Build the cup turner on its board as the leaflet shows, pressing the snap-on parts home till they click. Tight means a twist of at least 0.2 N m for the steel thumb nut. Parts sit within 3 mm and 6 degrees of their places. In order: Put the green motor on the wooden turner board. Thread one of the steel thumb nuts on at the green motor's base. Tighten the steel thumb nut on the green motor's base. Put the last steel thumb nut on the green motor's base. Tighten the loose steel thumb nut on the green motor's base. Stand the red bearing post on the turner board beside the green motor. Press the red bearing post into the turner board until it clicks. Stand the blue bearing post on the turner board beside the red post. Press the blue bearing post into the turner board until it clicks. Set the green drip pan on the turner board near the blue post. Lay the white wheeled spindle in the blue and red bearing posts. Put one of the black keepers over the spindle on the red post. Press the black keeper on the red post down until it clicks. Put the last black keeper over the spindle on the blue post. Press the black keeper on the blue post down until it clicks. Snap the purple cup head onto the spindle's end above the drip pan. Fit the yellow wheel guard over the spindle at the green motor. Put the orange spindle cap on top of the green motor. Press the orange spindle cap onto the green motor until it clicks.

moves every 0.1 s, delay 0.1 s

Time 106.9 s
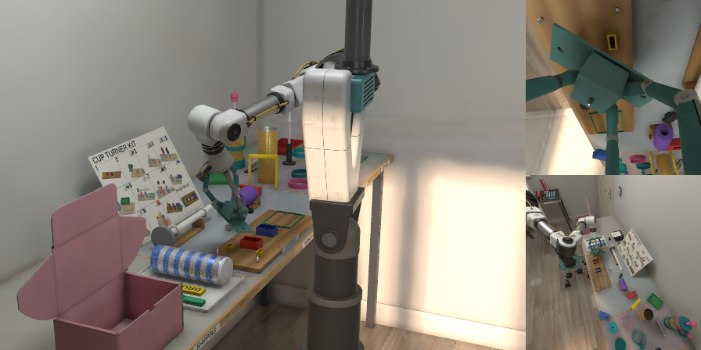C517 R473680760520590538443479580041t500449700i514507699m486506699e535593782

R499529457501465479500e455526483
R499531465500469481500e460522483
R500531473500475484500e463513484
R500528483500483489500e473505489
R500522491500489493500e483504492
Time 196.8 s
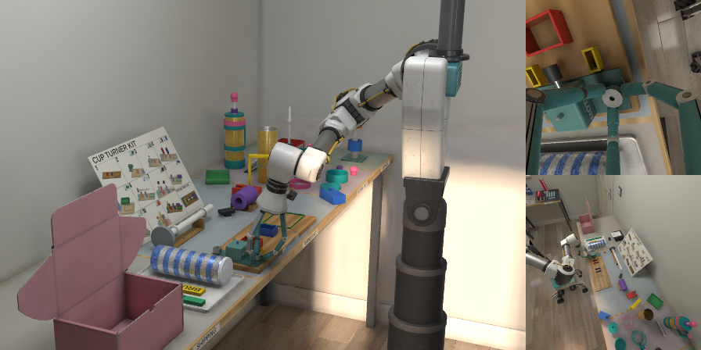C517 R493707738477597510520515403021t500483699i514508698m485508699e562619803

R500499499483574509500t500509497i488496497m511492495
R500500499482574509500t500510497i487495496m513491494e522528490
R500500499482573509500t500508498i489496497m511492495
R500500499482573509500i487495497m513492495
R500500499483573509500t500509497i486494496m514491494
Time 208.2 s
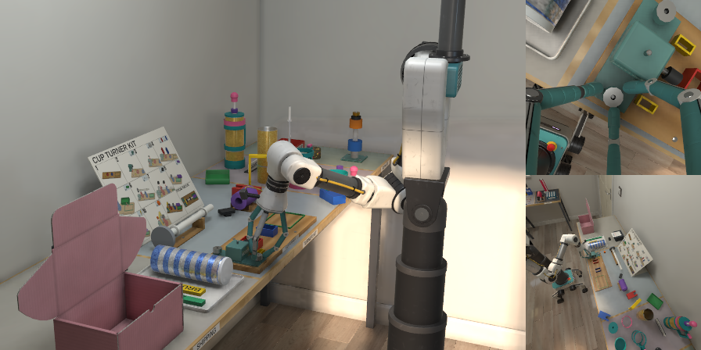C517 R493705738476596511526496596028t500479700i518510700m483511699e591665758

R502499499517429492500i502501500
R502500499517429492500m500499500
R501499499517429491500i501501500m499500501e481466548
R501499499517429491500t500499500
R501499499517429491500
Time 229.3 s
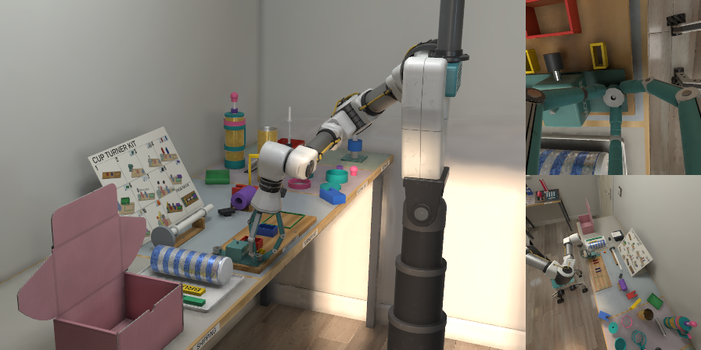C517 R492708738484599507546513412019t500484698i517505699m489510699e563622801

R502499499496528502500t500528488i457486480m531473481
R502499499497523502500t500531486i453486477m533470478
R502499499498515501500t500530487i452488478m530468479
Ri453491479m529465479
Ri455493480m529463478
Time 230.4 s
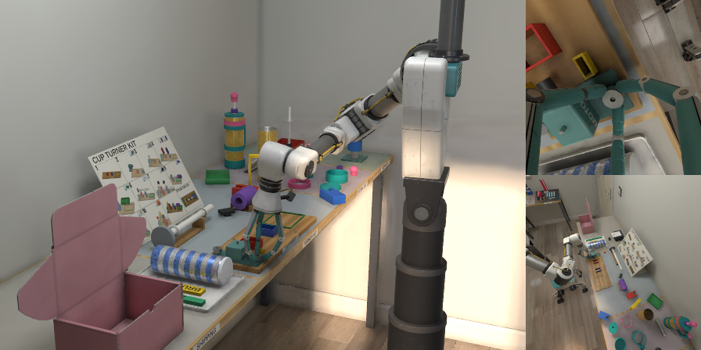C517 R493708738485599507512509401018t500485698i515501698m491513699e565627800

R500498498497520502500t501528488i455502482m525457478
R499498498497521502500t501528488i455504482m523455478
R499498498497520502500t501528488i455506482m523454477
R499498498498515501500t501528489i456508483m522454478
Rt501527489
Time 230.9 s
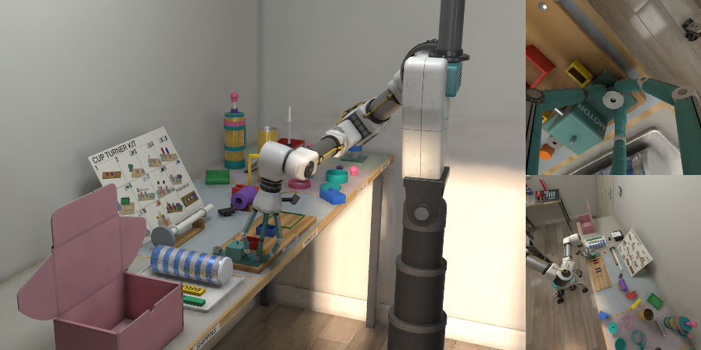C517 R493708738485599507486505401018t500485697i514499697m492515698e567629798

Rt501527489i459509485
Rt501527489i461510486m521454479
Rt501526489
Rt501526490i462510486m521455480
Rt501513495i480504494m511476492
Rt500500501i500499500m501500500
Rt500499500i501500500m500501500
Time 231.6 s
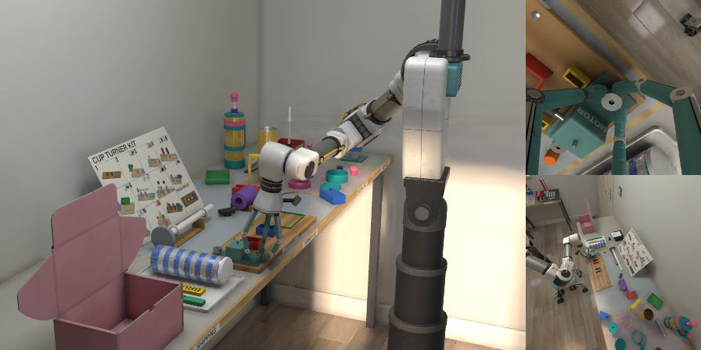C517 R494708738485599507482504402017t500485697i512498697m491516699e568630798

Rt500499500i501502500m499501500
Rt500499499m497500500
Rt500499499i499503499m496500500
Rt500498499i499504499m497501500
Rt500498500m498501500
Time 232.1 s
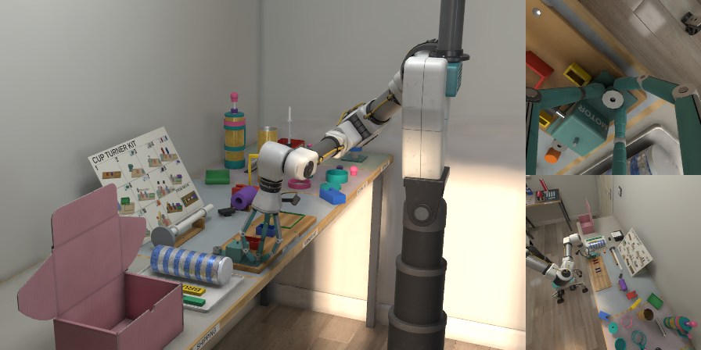C517 R493708738485599507481504402025t500481697i517498697m489517699e567630798

Rt500499500i498504500
R500498499t500501500i497504500
Rt500503500
Ri496502499
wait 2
R500497498i495500499
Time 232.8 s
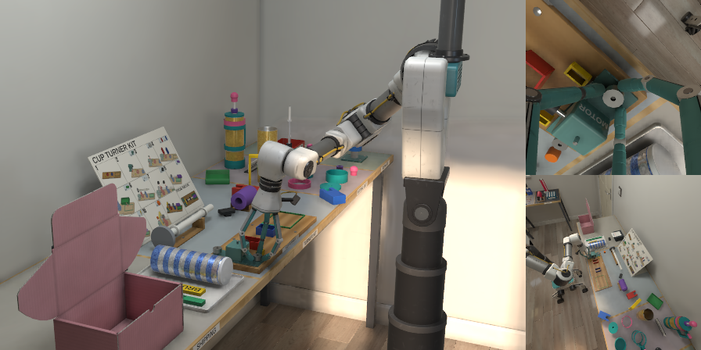C517 R493707738485599507481504402026t500482698i518503697m487518699e567630798

R500494498i495499499
R500491499t500502500
R500489499i495498499
R500490499i494498499
Ri494497499
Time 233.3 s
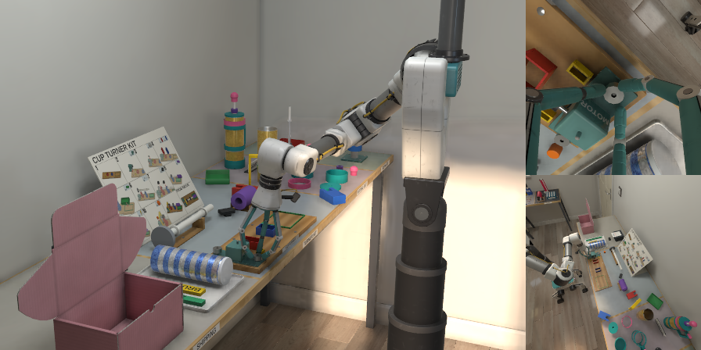C517 R493705738484599507481504402025t500483698i517503697m487518699e567630798

R501497499t500499500
Ri495497498
hold
hold
R501500499t500498500i504504500m497499500
R501501499t500496501i508508503m495497501
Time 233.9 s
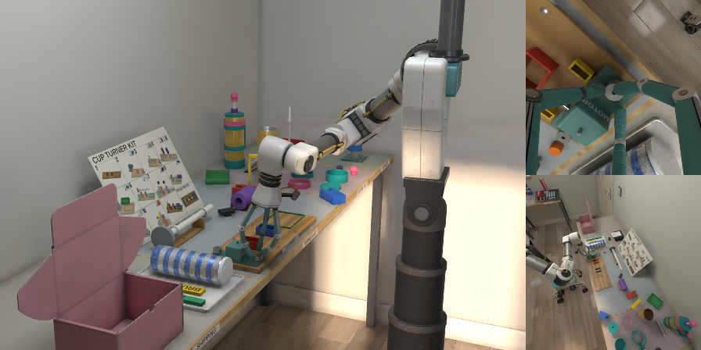C517 R493704738484599507481504402021t500482698i511500696m487518699e567629799

R501503499501500501500t500495501i508510503m494496500
R501505499i505507503m495496501
R502506499501498502500t500498501i502504501
R501506499502494501500t500499501i501502501
R501504499504480500500m500499500
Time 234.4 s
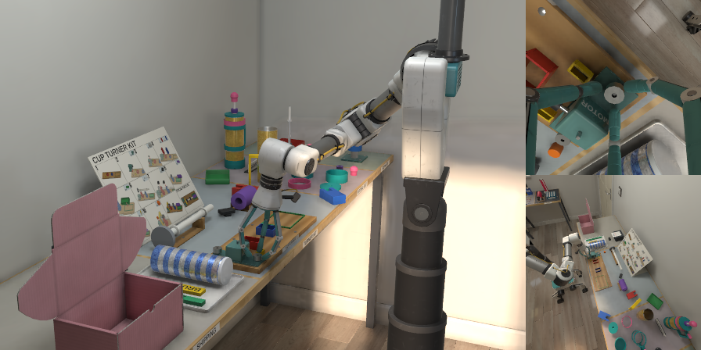C517 R493706738484598508482505402033t500477699i520510699m480513700e567630798

R501502499506465498500i500501500
R501500499508450496500m500499500e490477512
R501500499509442495500
R500500499509443495500
R500500499508450495500
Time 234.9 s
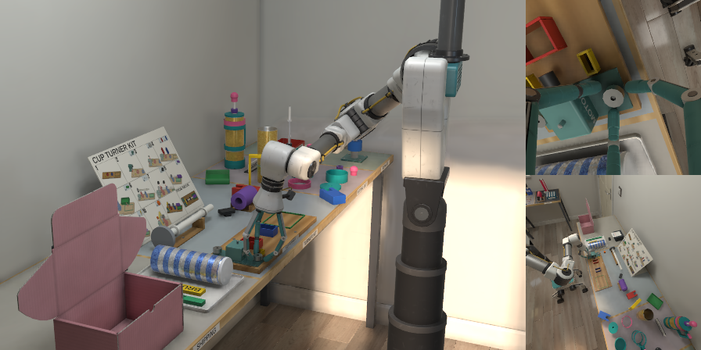C517 R493707738482598507530512405034t500477700i520511699m480512700e565624801

R500500499505466496500
R501500499503481498500
hold
R501499499
hold
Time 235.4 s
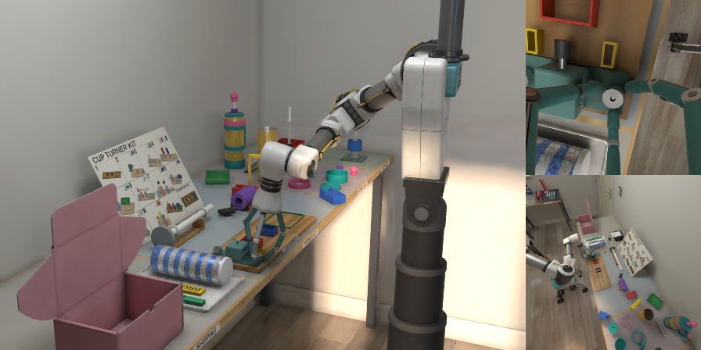C517 R493708738484598507570516430034t500477700i520511699m480512700e562619802

hold
Rt500505500i496498500m505497500
hold
Rt500505500i496498500m505497500
Rt500505500i496498500m505497500
Rt500505500i496498500m501499499
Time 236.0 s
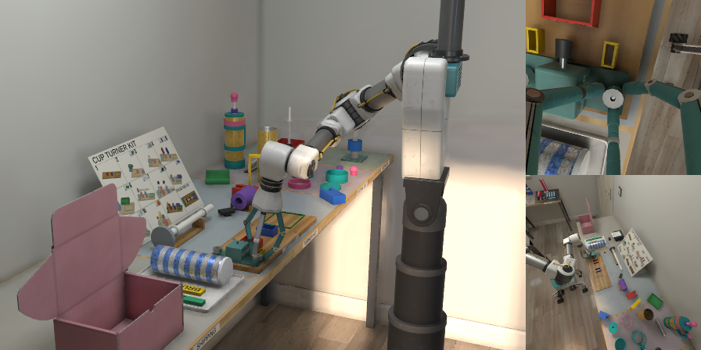C517 R493707738484598507570516430024t500482700i516509700m484509700e562619803

Rt500501500i498499500m503498499
Rt500505498i493496498m508495497
Rt500508497i490494496m513493496
Rm512493496
hold
Rm511494496
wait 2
Rt500511496i486492495m516491494
Rt500514495i482490493m520489492
R501499499499505500500m521489492
R501499498498513501500t500515495i481489492m522489491
R501498498497521502500i480488492
R501499498497525502500m521488491
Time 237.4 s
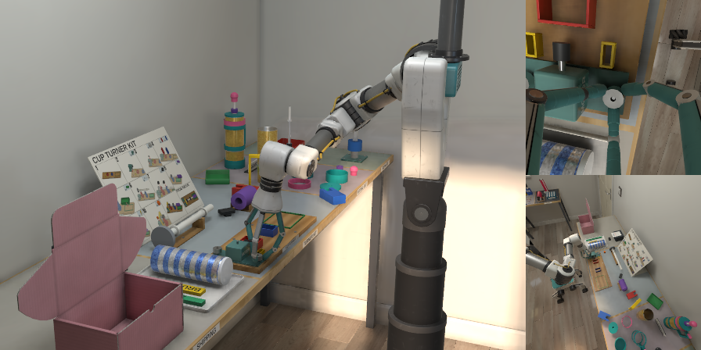C517 R493708738484598506564515425020t500484699i515508699m486509699e562620802

R501498499496527502500i479490492
R501499499496527502500t500517493i475490490m521484490
R501498499496527502500t500520492i471490488m522481489
R502499499496528502500t500522491i468490486m524478487
R502498499496523502500t500523491i465491485m525475486
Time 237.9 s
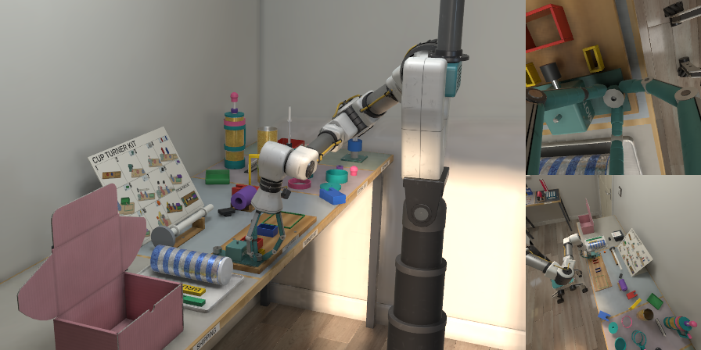C517 R492708738484598507532512406020t500485698i517504699m490512699e564624801

R502498499498515501500t500525490i462492484m525472485
Rt500525490i463494485m526469483
Ri464496486m525467483
hold
R500498498500501501500i464498486m523466483
Rt500524491i464499487m522465484
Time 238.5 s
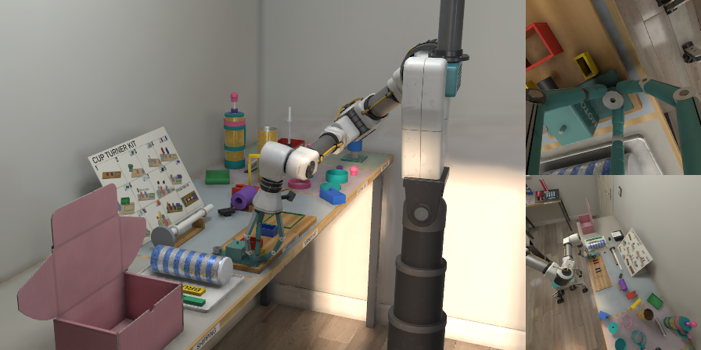C517 R493708738484598507516510402018t500485698i515502698m489514699e565626800

Ri464500487m522464484
Ri464501487m521463484
R499498498500501500500t501523491i465503487
R499498498499507500500t501523491i465504488m520462484
R499498499498513501500
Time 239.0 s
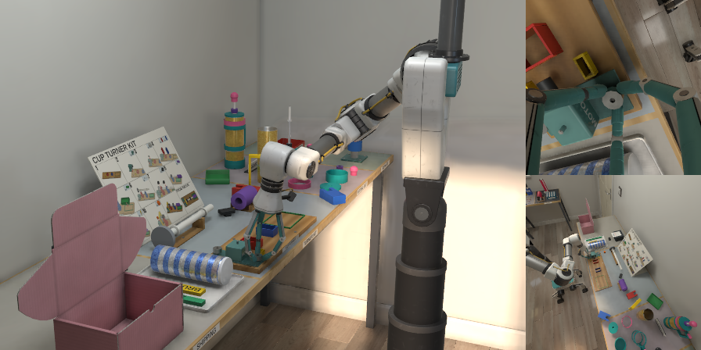C517 R493708738484598507515510402018t500485698i514503698m489513699e566626800

R499498499497518502500t501524491i464505488
R499498499497520502500
R499498499497521502500
R499498499497520502500
R499498499498516501500t501523491i466506488
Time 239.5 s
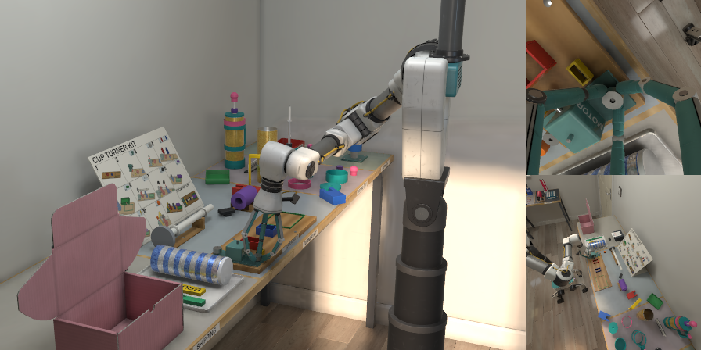C517 R493708738484598507492506400018t500485698i514502698m490514699e567629799

hold
R497497499500505501500t501522491i468507489m518461484
Rt501521492i471508490m518462484
hold
hold
Rt500511496i487500496m512482493
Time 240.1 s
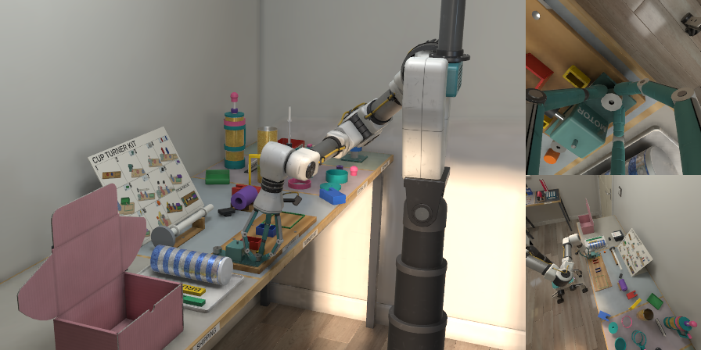C517 R494708738484599507482504402017t500485698i512501697m489515699e568630798

Rt500500499i499500500m500500501
Rt500499500i501501500m499500500
Rt500499500i500502500m497500500
Rt500499500i499503500m496500500
Rt500498500i499503499m497500500
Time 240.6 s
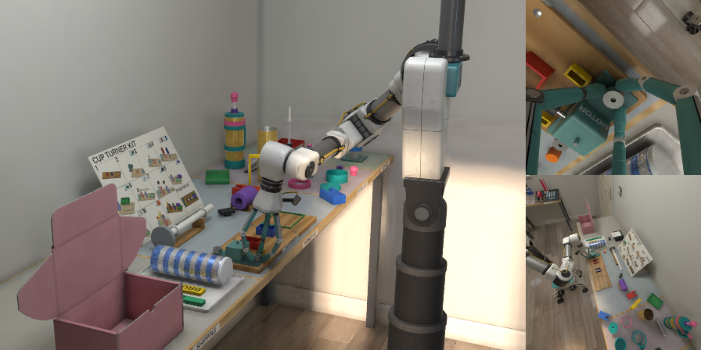C517 R493707738484598507481504402023t500483698i517500698m488516699e568630798

Rt500497500i499504499m497501500
R500499498t500498500i499504499m498501500
Rt500500499i498504499
Rt500501500i497503499
hold
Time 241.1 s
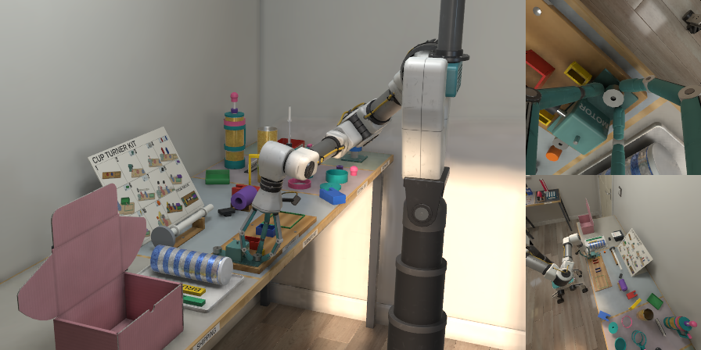C517 R493707738484598507481504402028t500481698i518505697m485517700e568630798

Ri497501500
Ri497500500
hold
Ri497499500
R500498499
R500497499i497499500
R500494499
R500492499i497498499e499493505
R500489499
R501490499
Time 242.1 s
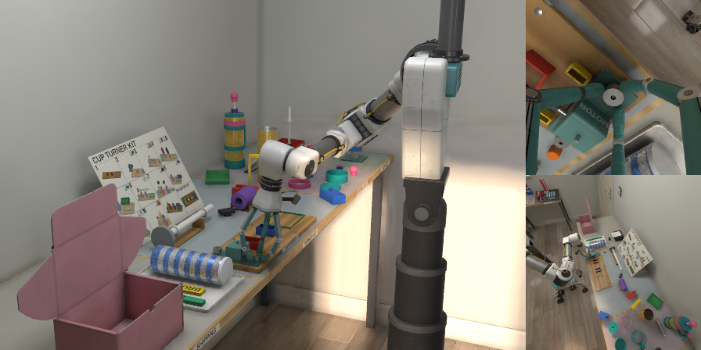C517 R493706738484598507481504402027t500481698i517505698m485517700e567630798

R501493500i496497499
Ri497498499
R501498499i501501500m498500500
Rt500499500i502502500
Rt500498501i504505502m497497500
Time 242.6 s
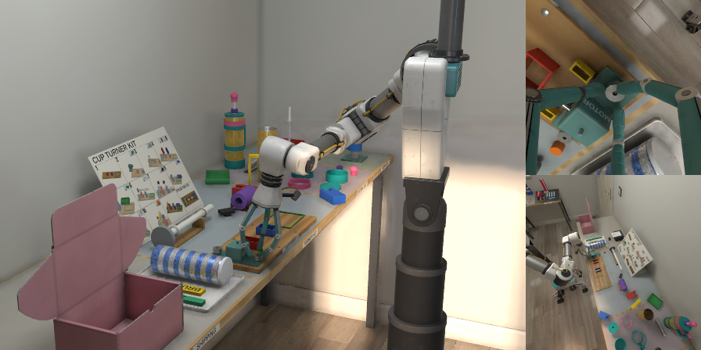C517 R493704738484598507481504402026t500481698i515504697m484517700e567628799

Rt500497501i504506502m498496500
Rm498496500
Rt500498501i503504501m498498500
R500501499m499498500
R500502499t500499500m499499500
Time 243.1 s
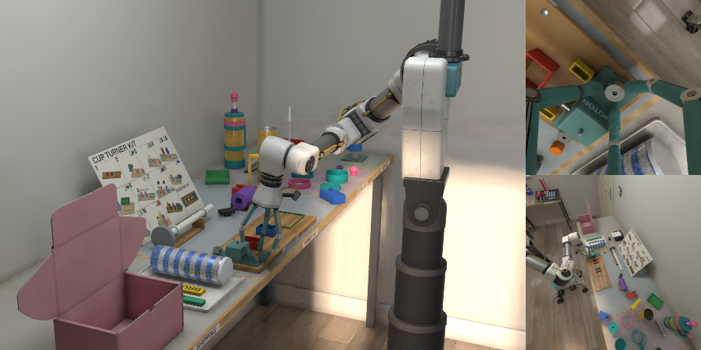C517 R493704738484598507481504402033t500477700i520511699m480513700e567628799

R501504498500500501500t500499500
R501506498500499501500
R501507498501497501500
R501506499503488500500
R501503499505473499500
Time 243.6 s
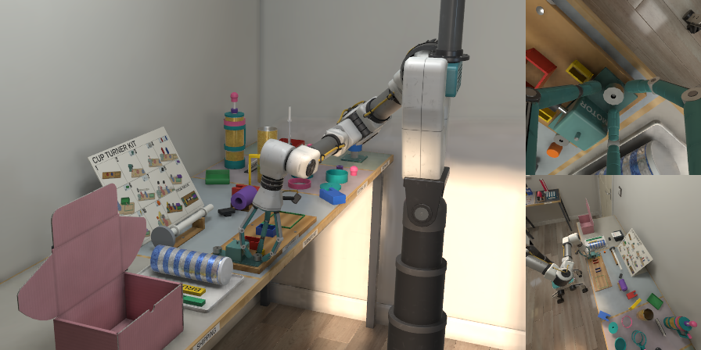C517 R493706738483598507483504402034t500476700i520511699m480512700e567629799

R501501499507457497500
R500500499509445495500
R500500499510442495500
R500500499509445495500
R500500499507457496500
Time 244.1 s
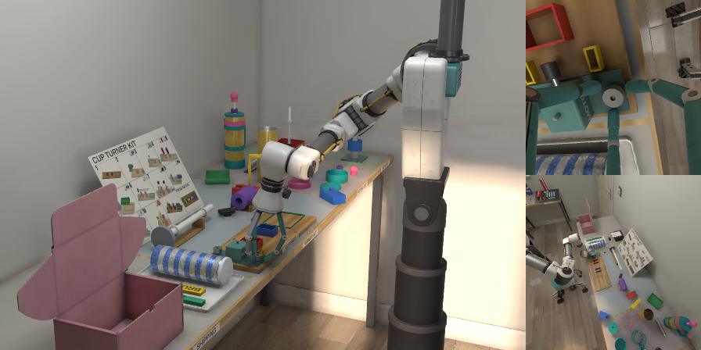C517 R493707738483598507545514412034t500476700i521511699m480512700e564624801

R500499499504473497500
hold
hold
hold
hold
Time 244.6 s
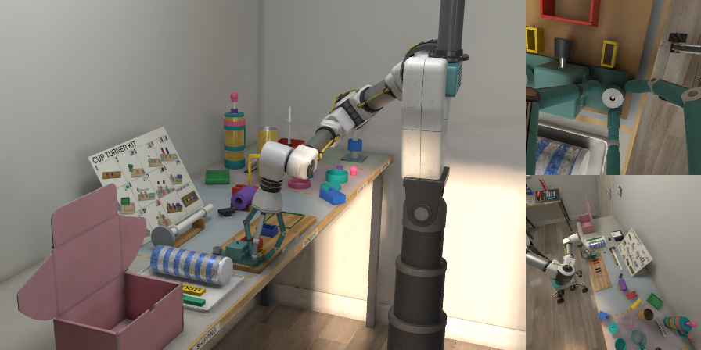C517 R493708738484599506570516430034t500476700i521511699m480512700e561619802

Rt500504500i498499500m503498500
Rt500506500i496498500m505497500
Rt500506500i496498500
Rt500506500i496498500m505497500
Rt500501500i496498500m505497500
Rt500502500i499500500m501499500
Rt500506498i494497498m506496498
Rt500511496i489494496m511494495
Rt500513495i486492495m515492494
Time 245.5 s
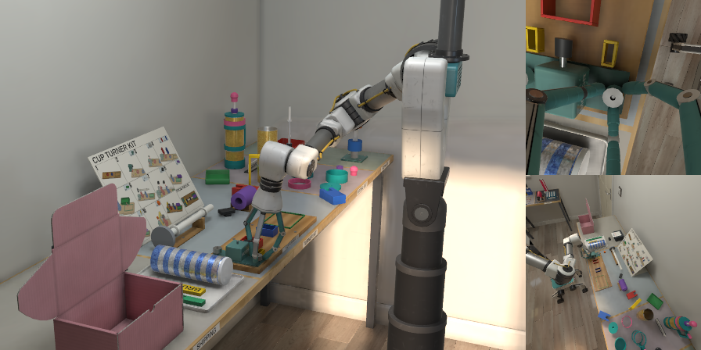C517 R493708738484599506570516430022t500483700i516509699m485509700e561619802

Ri486492495
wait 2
Rt500517494i478488491m522488491
Rt500524491i471484487m530483486
R502498498500505500500i470483486m530483485
R502498498498513501500
R502498499497521502500i470485487m529484486
R502498499496525502500
R502498498496527502500
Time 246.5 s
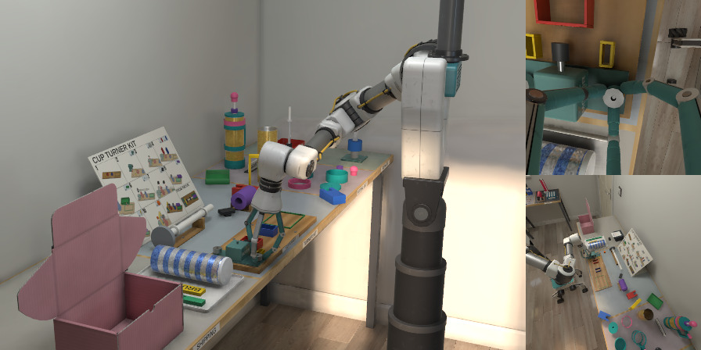C517 R493708738484599507562515423019t500484699i516506699m487508699e562621802

R502498498496528502500i468489487m528481486
R502498498496528502500i467492487m526479486
R502498498496528502500i467494487m524478486
R502499498496523502500t500522491m523477487
R502498498498515501500i467495487m521475487
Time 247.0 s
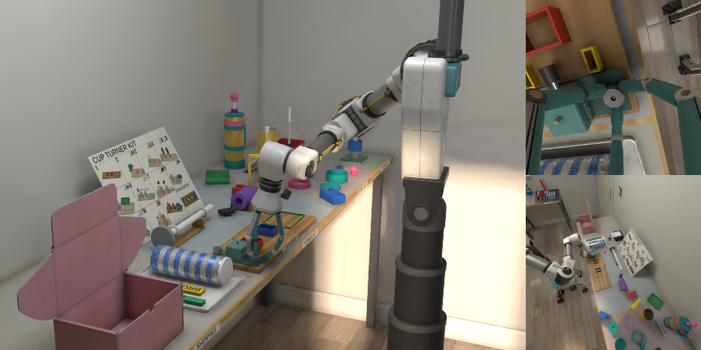C517 R493708738484598507529511405019t500485699i517504699m490512699e564625800

R502498498499508501500i466497487m520473487
Rt500525491i464497487m522470485
Rt500526490i464497486m526467483
Rt500527490i463498486m527465482
R499498498499502500500t500526490i464499486m525465483
